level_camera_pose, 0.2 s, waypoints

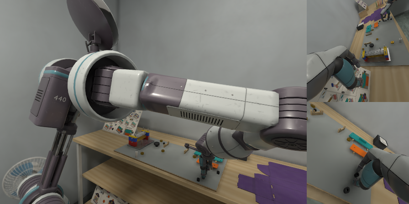R 315 520 823, -1 100 0, 56 0 83, 14, tips 21 33 153, 23 82 155, 9 55 93. L -262 304 1375, 0 100 1, -100 0 4, 40, tips 22 -28 153, 30 -88 155, 6 -88 154. Camera 550, 1 14 99, 100 -4 0
R579630456499600500556500583014t500500500i500500500m500500500 L435576594500600501400500504040t500500500i500500500m500500500

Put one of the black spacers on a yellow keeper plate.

R579630456499600500555501583009t500505500i500495500 Lm500500499
